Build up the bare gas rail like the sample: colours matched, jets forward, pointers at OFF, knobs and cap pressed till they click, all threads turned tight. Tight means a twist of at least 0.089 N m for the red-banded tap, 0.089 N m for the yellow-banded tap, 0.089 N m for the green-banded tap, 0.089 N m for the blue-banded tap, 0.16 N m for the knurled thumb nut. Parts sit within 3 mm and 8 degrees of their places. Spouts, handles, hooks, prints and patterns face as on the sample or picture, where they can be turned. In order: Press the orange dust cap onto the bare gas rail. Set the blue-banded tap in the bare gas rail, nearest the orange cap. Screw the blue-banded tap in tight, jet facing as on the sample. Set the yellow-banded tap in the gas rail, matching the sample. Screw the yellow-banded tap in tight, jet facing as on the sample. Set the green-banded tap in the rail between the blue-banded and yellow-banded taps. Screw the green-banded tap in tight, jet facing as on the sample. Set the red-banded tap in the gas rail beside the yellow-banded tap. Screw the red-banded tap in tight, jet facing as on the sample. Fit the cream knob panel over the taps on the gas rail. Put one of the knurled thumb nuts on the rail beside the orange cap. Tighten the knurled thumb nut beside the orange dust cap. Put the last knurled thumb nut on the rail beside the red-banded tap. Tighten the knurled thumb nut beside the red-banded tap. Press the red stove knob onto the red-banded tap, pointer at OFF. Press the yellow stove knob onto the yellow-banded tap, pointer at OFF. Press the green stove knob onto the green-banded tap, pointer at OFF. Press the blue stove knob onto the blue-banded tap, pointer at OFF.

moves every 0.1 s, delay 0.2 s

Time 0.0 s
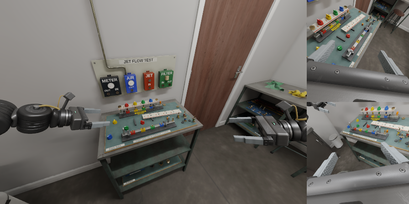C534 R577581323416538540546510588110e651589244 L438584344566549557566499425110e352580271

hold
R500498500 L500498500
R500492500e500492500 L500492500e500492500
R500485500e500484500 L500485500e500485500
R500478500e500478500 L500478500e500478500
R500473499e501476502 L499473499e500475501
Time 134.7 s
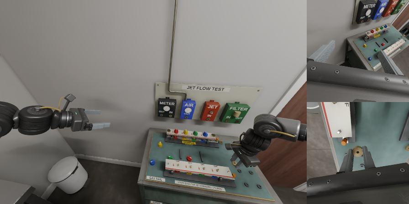C534 R609651321501600500484500599024e647558281 L438586344566549557566499425110e352582271

R481501487500486500500
R491510494
R498510498
hold
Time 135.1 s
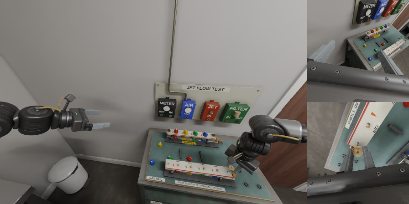C534 R599648314501600501444500583024e646557284 L438586344566549557566499425110e352582271

hold
hold
R499503500e499507500
R500507501500501500500e499507501
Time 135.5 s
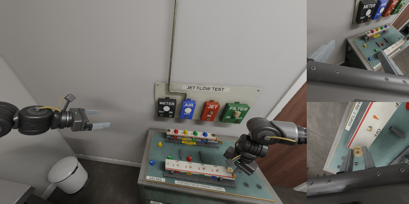C534 R598651313500600500444500583024e645558285 L438586344566549557566499425110e351582270

R501508501
R501506501
R500506499
R500504500
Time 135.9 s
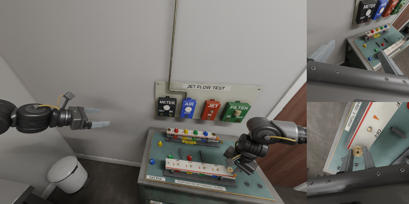C534 R598650313500600500444500583024e645557285 L438584344566549557566499425110e352580271

hold
hold
hold
R500502500500513500500
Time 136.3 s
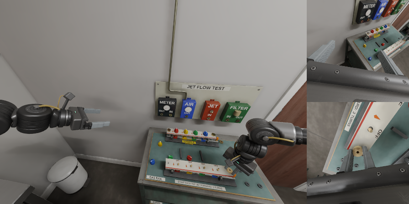C534 R598652314500600500444500583024e645558285 L438584344566549557566499425110e352581271

R500502500500528500500
R500502500500544500500
R500502500500553500500
R500502500500558500500
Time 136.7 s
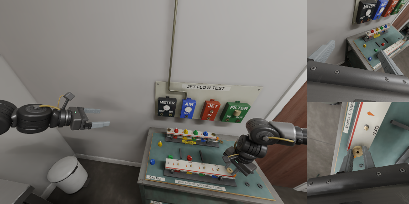C534 R598652314500600500460500592024e645558285 L438584344566549557566499425110e352581271

R500502500500560500500e500499502
R500502499500560500500
R500502499500559500500
R500502500500559500500
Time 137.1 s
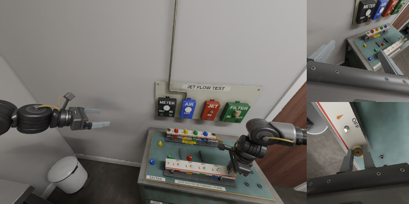C534 R598653313500600500545500589024e645560285 L438585344566549557566499425110e352581271

R500502500500560500500
R500502500500560500500e499500503
R499502500500560500500
R499502500500560500500
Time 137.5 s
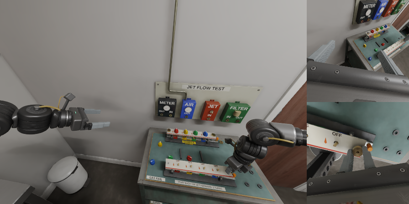C534 R598653313500600500596500527024e645560285 L438585344566549557566499425110e352581271

R499502500500559500500
R499502500500560500500e500500502
R499502500500560500500
R499502500500560501500
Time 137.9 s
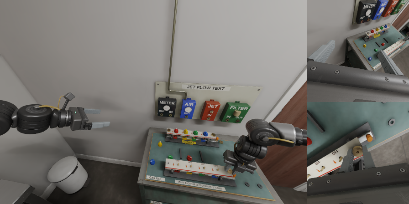C534 R598653313500600500585500447024e645560285 L438585344566549557566499425110e352581271

R499502500499560501500
R499502500499559500500e499499502 Le500500501
R499502500500559500500
R499502500500560500500
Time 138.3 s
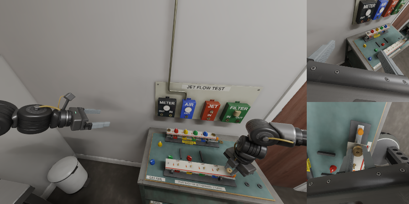C534 R598653313500600500517500402024e645560285 L438585344566549557566499425110e352581271

R500502500500560501500
R500502500500559501500e500499501
R500502500500559500500
R500502500500559500500
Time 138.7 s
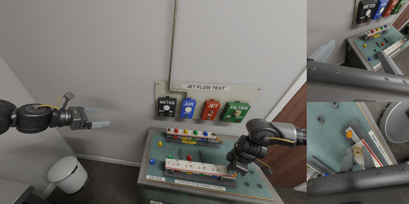C534 R598652314500600501439500421024e645560285 L438584344566549557566499425110e352580271

R500502500500558501500
R500502500500550501500
R500502500500538500500
R500502500500522500500
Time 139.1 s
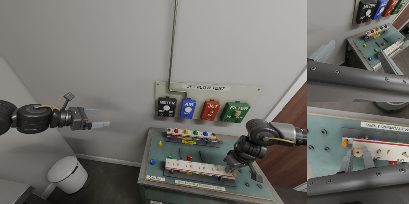C534 R598653314500600501401500490024e645560285 L438585344566549557566499425110e352581271

hold
hold
hold
R500502500500500501511
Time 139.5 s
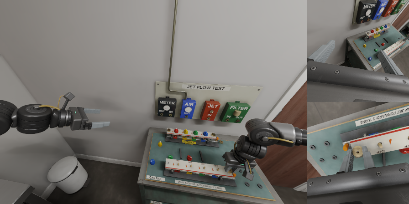C534 R598653314501600500401500516024e645560285 L438585344566549557566499425110e352581271

hold
hold
hold
R499500500500493500500e499497503
R499500500500481500500
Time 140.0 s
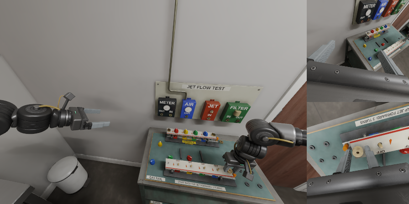C534 R598653314500600500401500516035e645560284 L438585344566549557566499425110e352581271

R499500500500465500500
R500500499500452500500
R501500499500444500500
R501500499500441500500e501498501
